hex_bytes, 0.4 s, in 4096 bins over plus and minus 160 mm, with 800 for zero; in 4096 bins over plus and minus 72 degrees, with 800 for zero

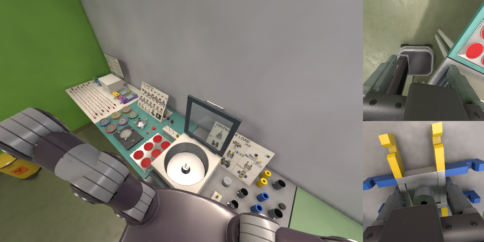R 369 933 -68, -1 100 0, 79 1 -61, 73. L -425 670 203, -1 100 0, 43 0 90, 94. Base. Camera 1737, 0 73 68, 100 0 0

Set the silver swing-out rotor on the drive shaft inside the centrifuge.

9D56D54E480080080055B8017FD800800800800000800800800
